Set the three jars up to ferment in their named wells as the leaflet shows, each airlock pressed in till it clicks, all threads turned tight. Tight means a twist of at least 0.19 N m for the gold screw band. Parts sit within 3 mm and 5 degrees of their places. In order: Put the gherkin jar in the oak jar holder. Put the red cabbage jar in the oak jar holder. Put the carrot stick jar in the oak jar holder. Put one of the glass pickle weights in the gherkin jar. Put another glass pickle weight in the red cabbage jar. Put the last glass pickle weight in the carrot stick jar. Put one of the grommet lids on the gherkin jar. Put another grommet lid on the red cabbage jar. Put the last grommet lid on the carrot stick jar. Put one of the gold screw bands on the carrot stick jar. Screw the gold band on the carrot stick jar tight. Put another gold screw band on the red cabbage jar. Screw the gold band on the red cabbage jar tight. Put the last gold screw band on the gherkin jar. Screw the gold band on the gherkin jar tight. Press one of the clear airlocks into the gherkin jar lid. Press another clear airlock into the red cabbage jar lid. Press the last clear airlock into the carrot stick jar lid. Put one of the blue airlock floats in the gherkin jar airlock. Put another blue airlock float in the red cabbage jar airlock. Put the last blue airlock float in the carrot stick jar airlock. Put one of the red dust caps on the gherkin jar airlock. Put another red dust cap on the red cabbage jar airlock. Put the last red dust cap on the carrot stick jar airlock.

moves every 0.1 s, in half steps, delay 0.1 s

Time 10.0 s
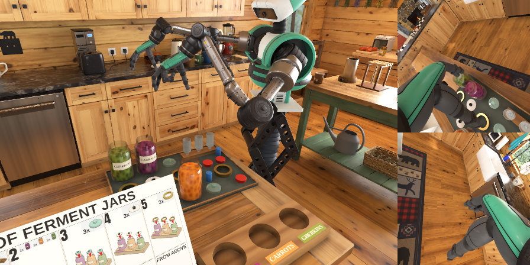C527 R435574571499600500400499497096t515488623i521606624m504606625r487607622l472604602e512546632 L476573483499600499600501503096t515512623i523395625m506394625r490460566l478461560e546585448

R553494545499502498500 L438536463t500493501i501505500m500505500
R566492556 L426544453t500495500i501503500m500504500
R572490561500504497500 L418552449t500493501i500504500m500504500r500500499l501500499
R576490563 L413556445502500499500t500499500i500501500m500502500
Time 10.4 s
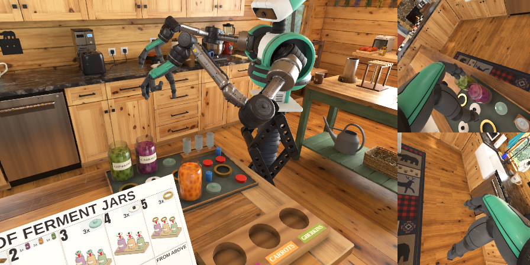C527 R448572582498600500400498498096t515488623i521606624m504606625r487607622l472604602e520547650 L463581475500600499600500503082t515501624i524405625m506404625r490460566l478461560e545584448

R577490565500504497500 L411556443
R577490565500504497500 L413558445501500502500e489508515
R575490562500504497500 L414560447r500500501
R567490555502504496500 L414562447
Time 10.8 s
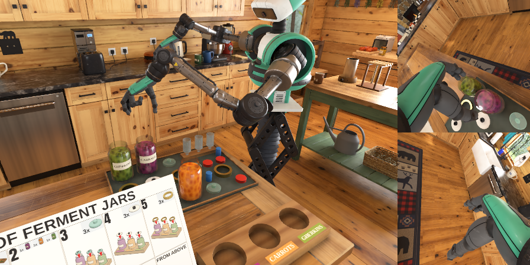C527 R462570594499600500400499501096t515488623i521606624m504606625r487607622l472604602e530547662 L448590466501600500600499503081t515501625i524405625m506405625r490460565l479461559e540584452

R557492547500504497500 L417562447
R540494535500504497500 L426562453
R527498523 L439560461
R510498510 L459552475
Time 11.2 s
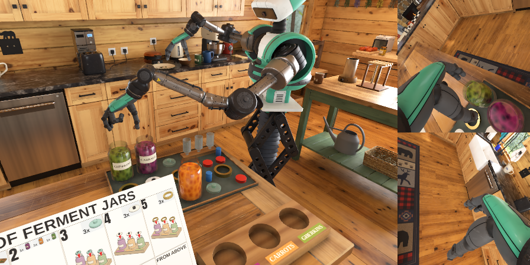C527 R475569605499600500400499504096t515488623i521606624m504606625r487607622l472604602e541547671 L433602457501600500600499502081t515501624i524405625m506405625r490460566l479461559e532581459

L478542487
L487526492
hold
hold
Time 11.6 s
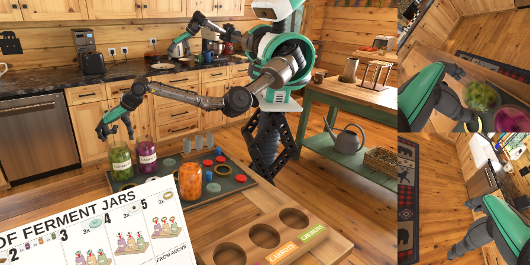C527 R477568607500600500400500504096t515488623i521606624m504606625r487607622l472604602e543547672 L429610454500600500600500503081t515501624i524405625m506405625r490460566l479461559e530581461

L492506496
hold
hold
R495502496 L490506493
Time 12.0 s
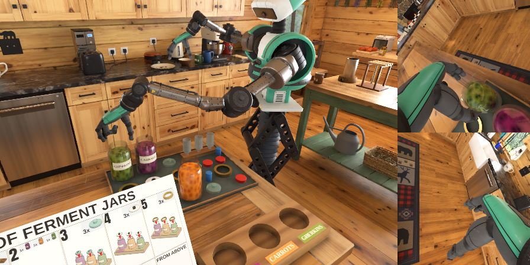C527 R477568607500600500400500504096t515488623i521606624m504606625r487607622l472604602e543547672 L429610454500600499600500503081t515501624i524405625m506405625r490460566l479461559e530581461

R494504495 L487508492
R491504494
R492502496
hold
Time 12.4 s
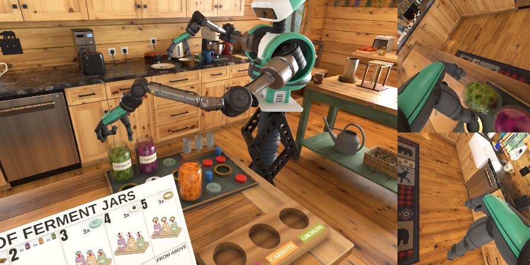C527 R476568606500600500400500504096t515488623i521606624m504606625r487607622l472604602e542547672 L428610453500600499600500503081t515501624i524405625m506405625r490460566l479461559e530581462

hold
L490518497t500499500i500501500m500502500
L492530499t500495500i500505500m500505500
L492542499
L492544496t500495500i500505500m500505500
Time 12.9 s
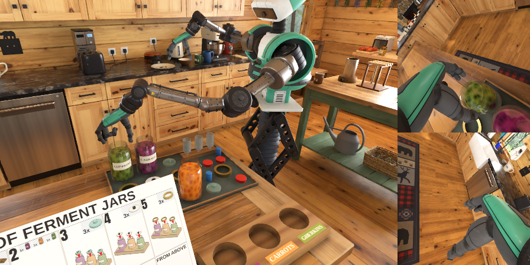C527 R477568606500600500400500504096t515488623i521606624m504606625r487607622l472604602e542547672 L428614454500600499600500503075t515498624i524408625m506408625r490460566l479461559e530582462

L491536494t500495500i500505500m500505500
L491522494i500505500m500505500
Lt500496500i500505500m501505500
Lt500496500i500505500m501505500
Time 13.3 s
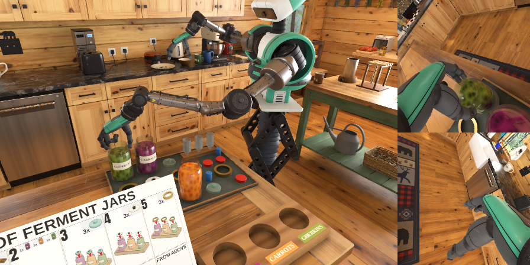C527 R476568606500600500400500504096t515488623i521606624m504606625r487607622l472604602e542547672 L428619454500600499600500502064t515493624i524414625m506414625r490460566l479461559e531584463

Lt500501500i499500500m501500500
Lt501486499i499506500m500506499r500500498l500500499
Lt502471496i499514499m499514497r500500497l500500498
Lt503460491i499520497m499519495l500500497
Lr500500497
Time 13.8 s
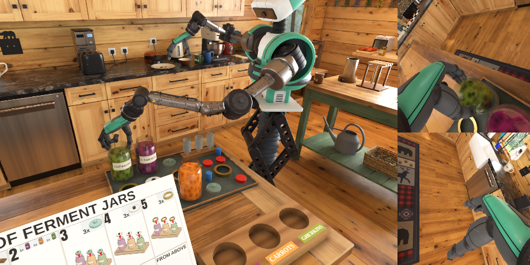C527 R476568606500600500400500504096t515488623i521606624m504606625r487607622l472604602e542547672 L428619454500600499600500503059t515490624i524416625m506416625r490460564l479461558e531584463

Lt503460490i498522497m500521495r500500497l501499498
Lr500500497l501499498
Lr500500497l500499498
hold
